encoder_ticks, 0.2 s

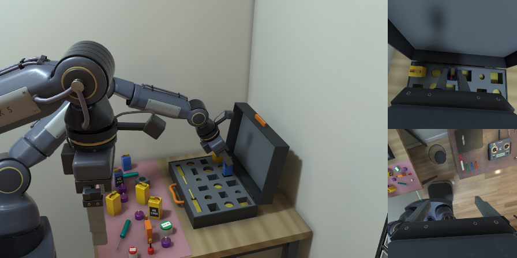R joints -81 16 -85 66 -5 111 -5, 366 -253 1255, 0 0 -100, 0 -100 0, 110. L joints 19 48 6 60 -30 39 7, 700 401 906, 49 9 -87, 17 -98 0, 22. Torso joints 479. Base. Camera 444 -771 1669, 10 87 -47, 99 -12 0
1122,2226,1080,2802,1995,3312,1990,110,2259,2596,2121,2734,1711,2487,2125,22,479,0,0,2048

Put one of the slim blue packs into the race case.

1122,2226,1080,2801,1995,3312,1990,110,2261,2599,2122,2733,1711,2488,2121,13,479,0,0,2048
